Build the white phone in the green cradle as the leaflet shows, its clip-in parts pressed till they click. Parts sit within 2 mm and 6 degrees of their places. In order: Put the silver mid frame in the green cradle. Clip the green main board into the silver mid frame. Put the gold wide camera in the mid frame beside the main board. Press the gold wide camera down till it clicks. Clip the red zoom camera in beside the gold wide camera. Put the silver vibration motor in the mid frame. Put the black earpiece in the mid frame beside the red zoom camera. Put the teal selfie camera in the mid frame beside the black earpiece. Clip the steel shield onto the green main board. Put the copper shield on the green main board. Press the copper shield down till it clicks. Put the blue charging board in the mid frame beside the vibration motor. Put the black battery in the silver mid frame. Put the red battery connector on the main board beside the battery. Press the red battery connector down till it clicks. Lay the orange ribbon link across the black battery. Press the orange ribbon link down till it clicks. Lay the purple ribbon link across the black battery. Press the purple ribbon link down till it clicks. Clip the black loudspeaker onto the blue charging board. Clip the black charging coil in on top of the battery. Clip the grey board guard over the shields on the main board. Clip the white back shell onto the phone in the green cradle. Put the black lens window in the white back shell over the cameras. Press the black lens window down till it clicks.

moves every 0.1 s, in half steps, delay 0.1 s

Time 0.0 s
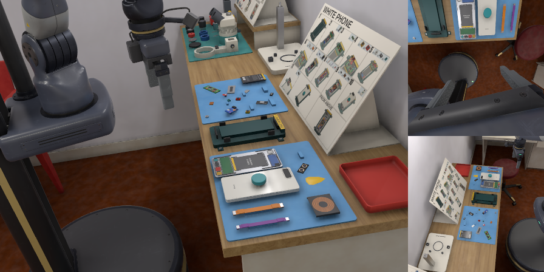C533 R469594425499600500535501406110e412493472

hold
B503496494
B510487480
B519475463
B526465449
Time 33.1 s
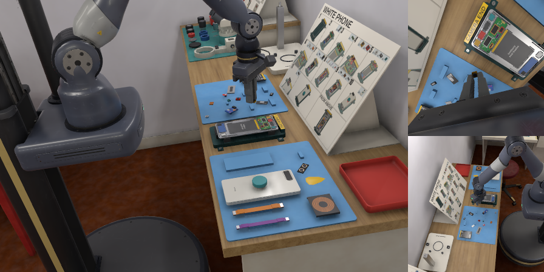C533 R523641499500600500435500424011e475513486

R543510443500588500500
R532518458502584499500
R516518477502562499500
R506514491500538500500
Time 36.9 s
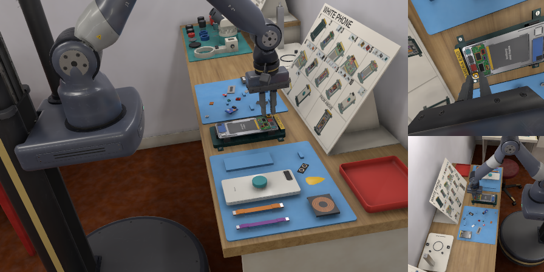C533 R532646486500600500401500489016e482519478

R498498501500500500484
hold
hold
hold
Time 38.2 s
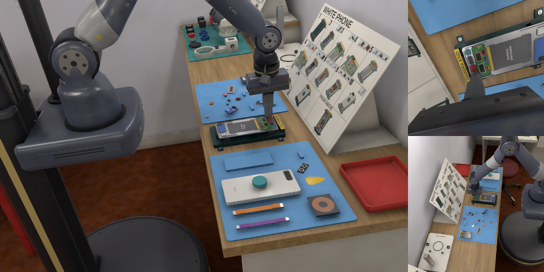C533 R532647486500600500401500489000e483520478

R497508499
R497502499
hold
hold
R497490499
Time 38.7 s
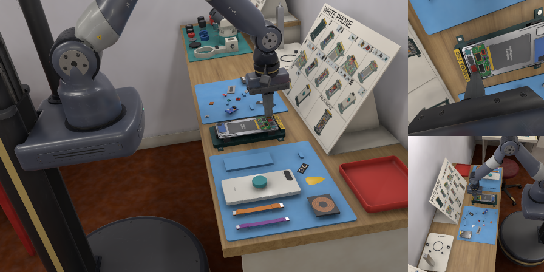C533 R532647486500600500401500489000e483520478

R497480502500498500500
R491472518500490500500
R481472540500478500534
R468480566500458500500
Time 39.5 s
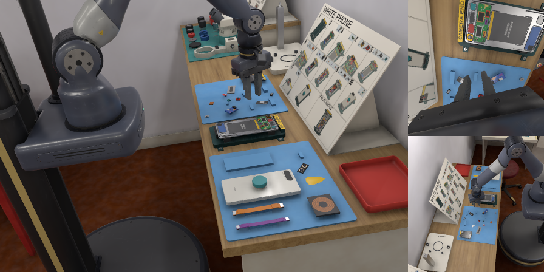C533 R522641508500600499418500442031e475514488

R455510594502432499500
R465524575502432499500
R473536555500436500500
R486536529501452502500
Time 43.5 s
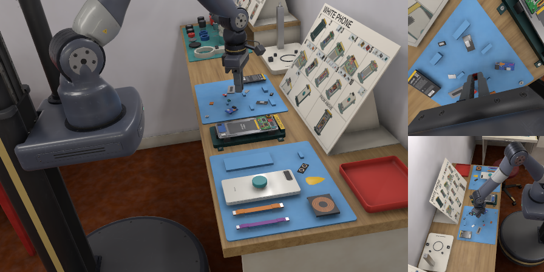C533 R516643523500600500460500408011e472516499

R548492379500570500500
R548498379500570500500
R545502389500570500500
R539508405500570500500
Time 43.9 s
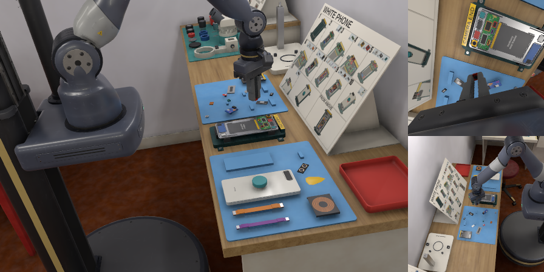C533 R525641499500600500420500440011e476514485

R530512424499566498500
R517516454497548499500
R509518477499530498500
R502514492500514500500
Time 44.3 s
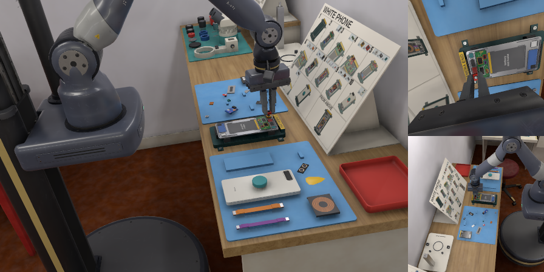C533 R532644482500600500401500483011e481517476

R499506498500504500500
hold
hold
hold
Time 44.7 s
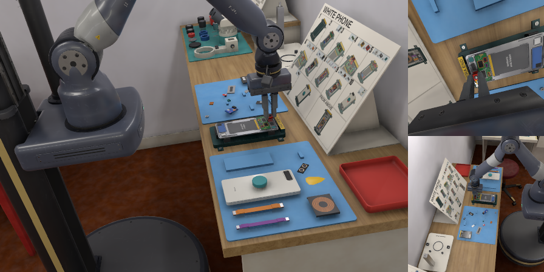C533 R533646481500600500401500489011e483519476

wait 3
R499504498
R499508498
R499510498
R499508498
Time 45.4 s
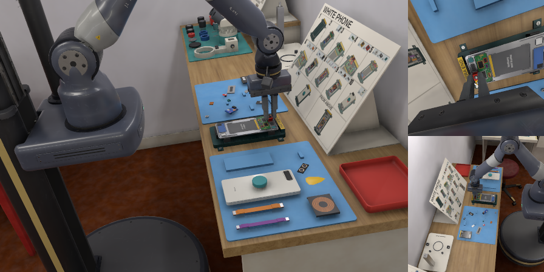C533 R533647481500600500401500489011e483519476

R497508499
R497508499
R497510499
R497512499
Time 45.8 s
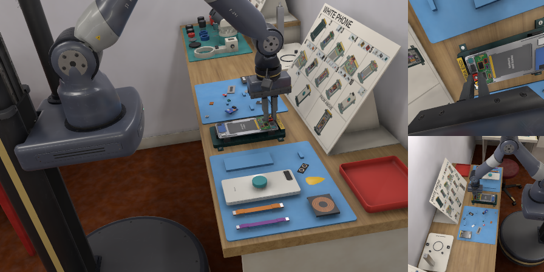C533 R533648481500600500401500489011e484520476

hold
R499510498
R499506498
R499502498
R499500498
hold
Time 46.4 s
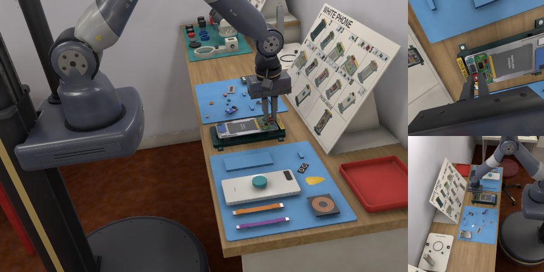C533 R533648481500600500401500489011e484520476

hold
R499500498500498500510
R499500498500498500505
R497500499500500500500
hold
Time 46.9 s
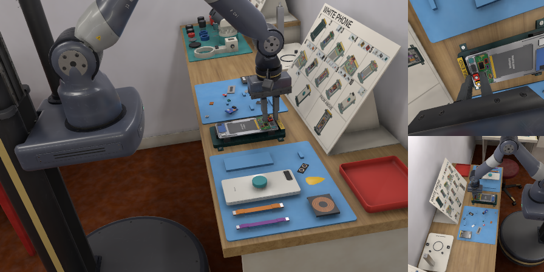C533 R533648481500600500401500488020e484520476

R500494500
R500484500
R491474504
R472468512
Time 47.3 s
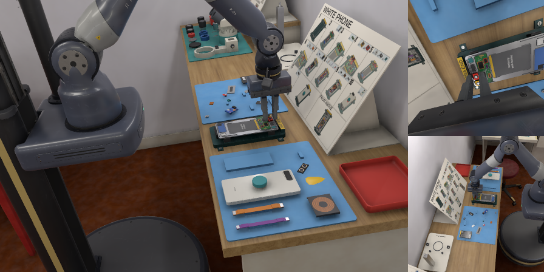C533 R533647481500600500401500489016e483519476

R445470526500500500518
R418482540
R396490550
R388496556
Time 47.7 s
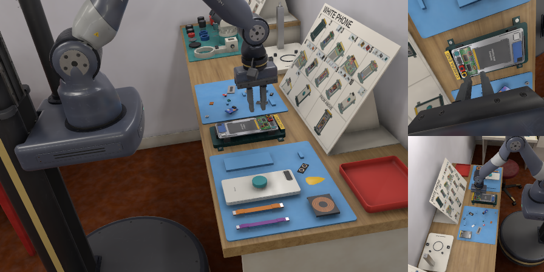C533 R522641487500600500401500489027e475512479

R388502556
R387506554
R405516546
R429530534
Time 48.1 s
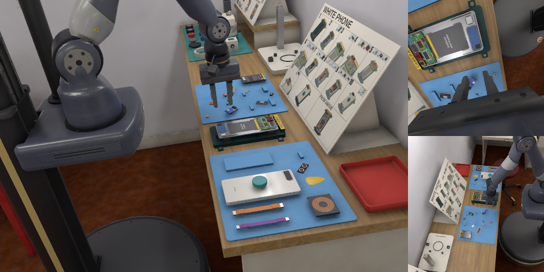C533 R497642499500600499401500489034e464505487

R454536522
R477532509
R494522502
R499512498
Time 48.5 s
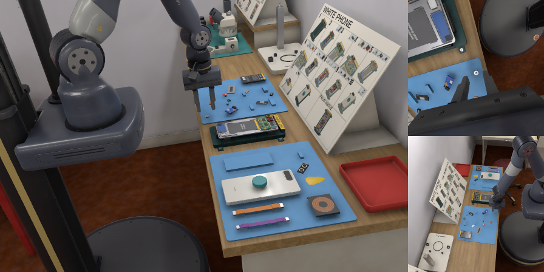C533 R487648505500600499401500489034e465508494

R500504500
R499502498
hold
hold
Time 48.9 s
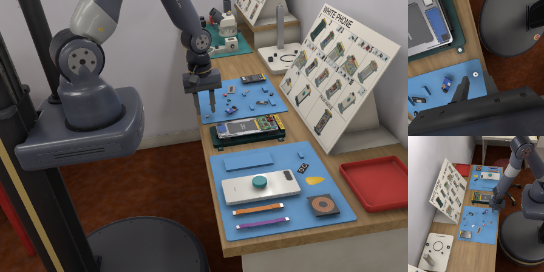C533 R487650505500600500401500489034e467509495

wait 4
R500510500502500499484
R502518499
R502518499
R500512500
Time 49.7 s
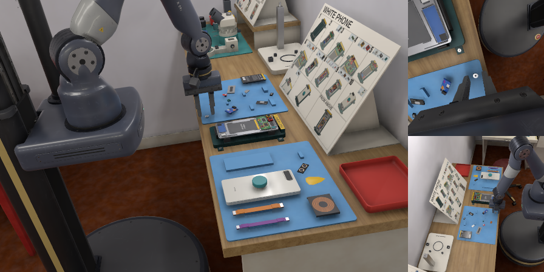C533 R487652505500600500401500488025e468511495

R499508498
R499506498
R499504498
hold
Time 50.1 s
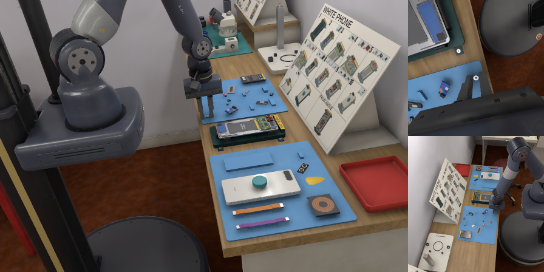C533 R487654505500600500401500489018e470513496

hold
R499500498
R499496498
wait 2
R500498500500500500492
hold
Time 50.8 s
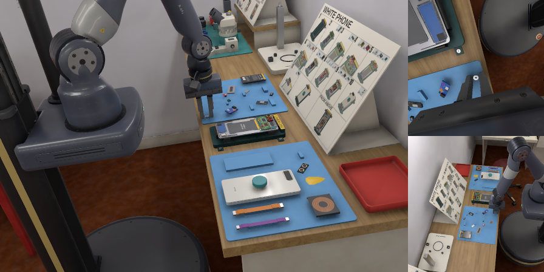C533 R487654505500600500401500489018e470512496

hold
R499498498500500500497
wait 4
R499490498
R499476498
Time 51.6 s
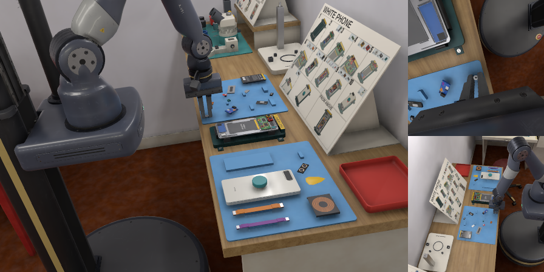C533 R487654505500600500401500489011e470512496

R500462493
R505454482
R514456457
R521462432
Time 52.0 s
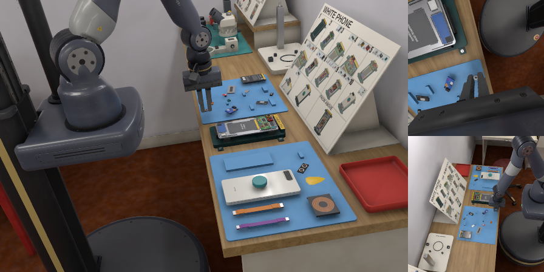C533 R487646503500600500401500489011e464507492

R526476414
R529490407
R529500407
R528504410
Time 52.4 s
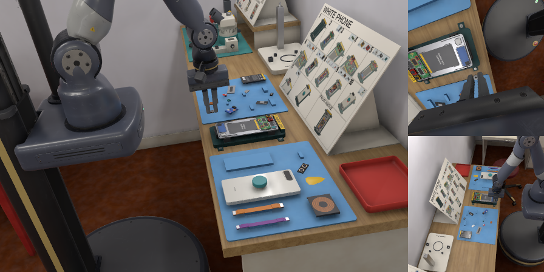C533 R493641486500600501401500489011e463503479

R522510426
R517516444
R512518468
R505516487
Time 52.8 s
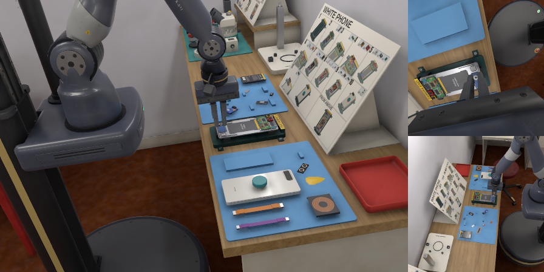C533 R497642472500600501401500489011e468505469

R499512496
hold
hold
R500500500
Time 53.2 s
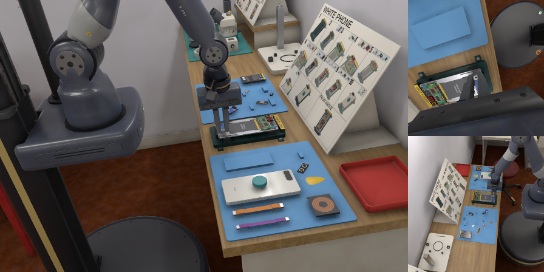C533 R498646469500600501401500489011e470507468

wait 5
R498504501
R498510501
R500510500
R499506498
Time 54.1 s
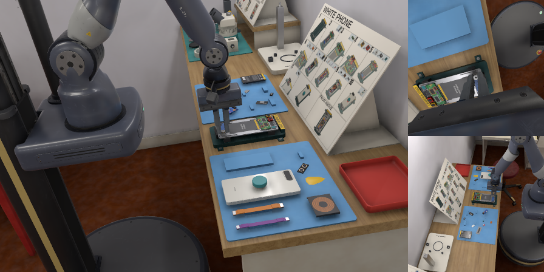C533 R498647469500600500401500489011e471508468

R499506498
R497506499
hold
hold
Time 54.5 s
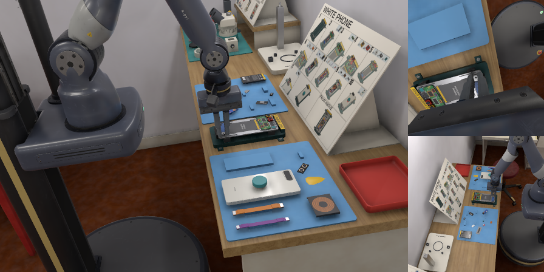C533 R498648469500600500401500489011e473509468

R499500498
hold
hold
R500500500
hold
hold
R499500498
hold
R499500498500500500505
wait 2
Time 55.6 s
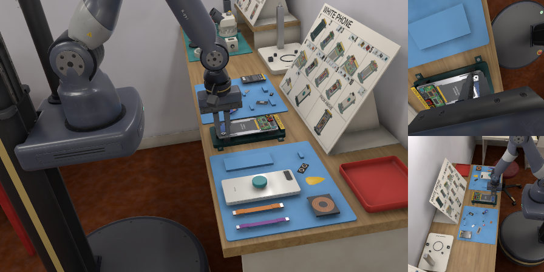C533 R498648469500600500401500489015e473509468

hold
R497498499
R498488501
R502478503500502500500
R510472515500504500500
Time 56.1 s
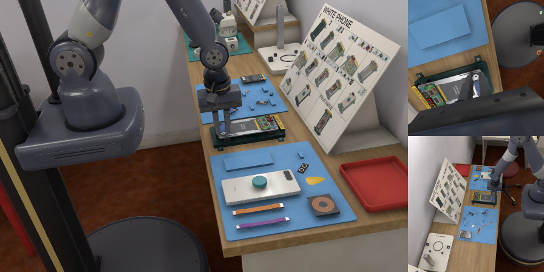C533 R498647469500600500401500489016e472508468

R521470534500508500515
R539476560500516500500
R557486582500522500500
R566494596500522500500
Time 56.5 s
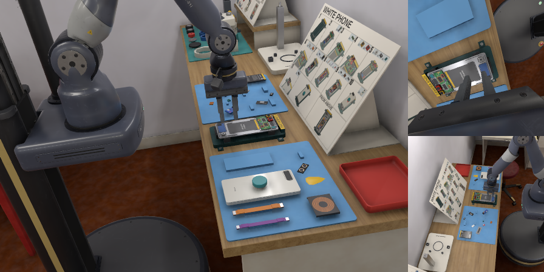C533 R503642476500600500400500496026e468506473

R570496602502524499500
R572498604503524501500
R570500602503522501500
R570500602502522499500
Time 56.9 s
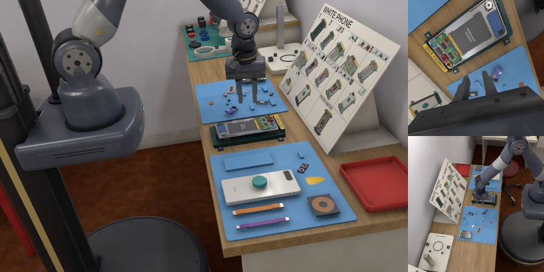C533 R521641501500600500401500516031e473512485

R569500600502524499500
R566504595502524499500
R559512586500524500500
R544528564500522500500
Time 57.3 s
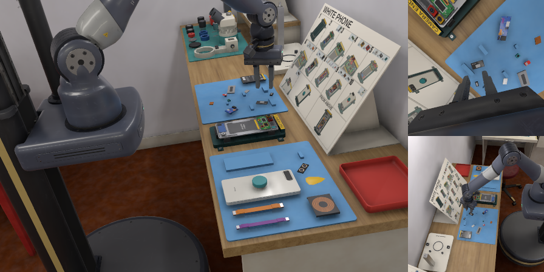C533 R536642522500600500406500533031e480522496

R530538543502520499500
R514534520502516499500
R503522505502510499500
R499512498
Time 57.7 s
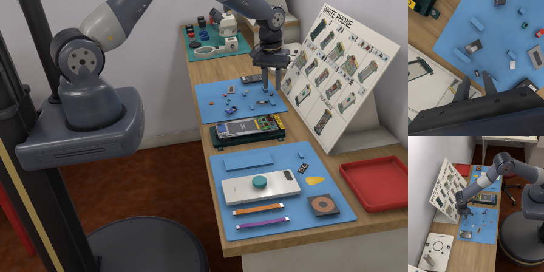C533 R542649531499600499411500546031e485533502

R498506497
hold
R499498498
hold
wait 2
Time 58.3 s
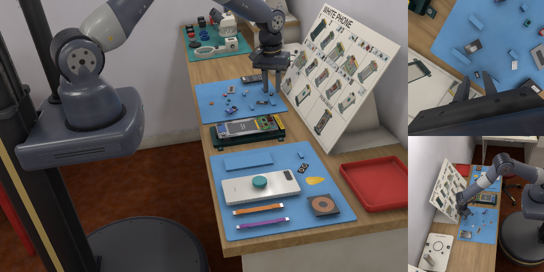C533 R542651530500600500411500546031e486534503

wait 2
R497502499500492500484
R497506502500484500500
R497510502500488500500
R497512499
R499510498
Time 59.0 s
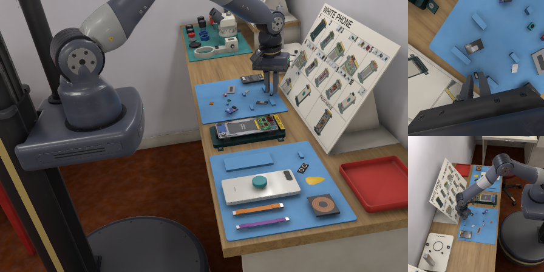C533 R541652531500600500408500540015e486535503

R499508498
hold
R499498498
R499496498502500499494
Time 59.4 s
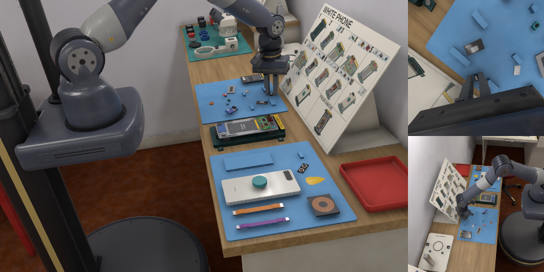C533 R541654531499600500408500539015e487536504

hold
hold
R499498498500500500497
hold
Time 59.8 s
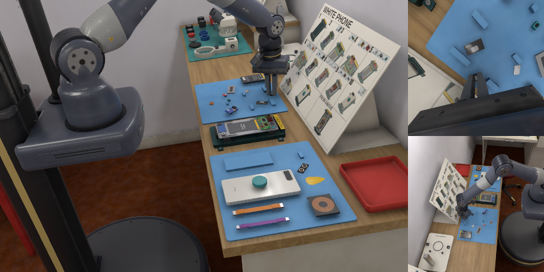C533 R541654531500600500408500539009e487536503

hold
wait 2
R499488498
R498474497500498500500
R497460492500496500500
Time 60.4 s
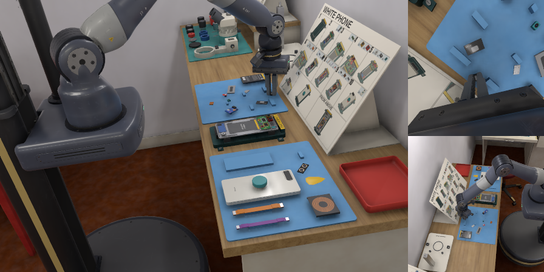C533 R541653531500600500408500539008e487536503

R495452482500492500500
R491452452500486500500
R489460420500480500500
R485474397500476500500
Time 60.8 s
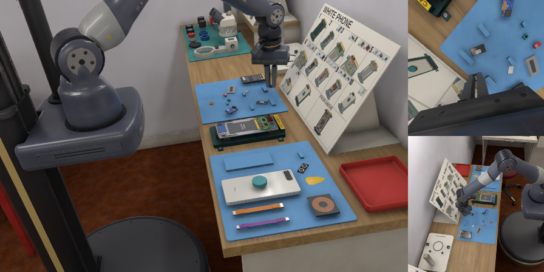C533 R541644526500600500406500533008e483528499

R483488383499476498500
R482496379499476498500
R482498379500476500500
R482500386500476500500
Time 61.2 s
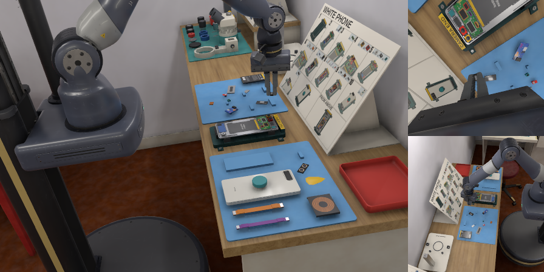C533 R537641503500600500401500516008e481520486

R485504401498476501500
R489510420497478499500
R488516437497478499500
R492518464500482500500
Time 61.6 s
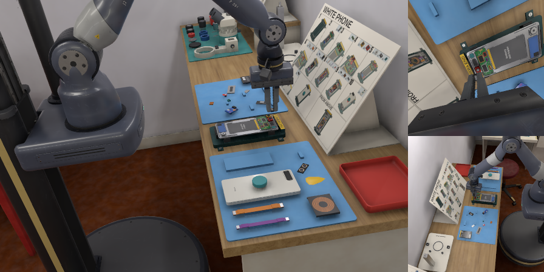C533 R534642483500600501400500500008e481517475

R497516485500490500500
R499512496
hold
R500500500500500500500
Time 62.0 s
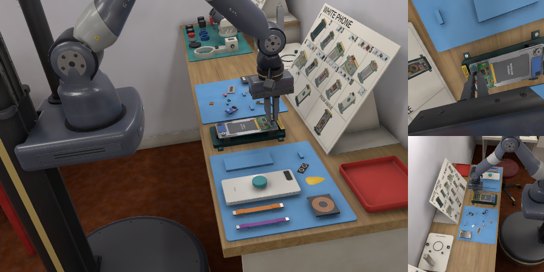C533 R533646476500600500401500489008e483519472

hold
hold
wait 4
R497504499
R497510499
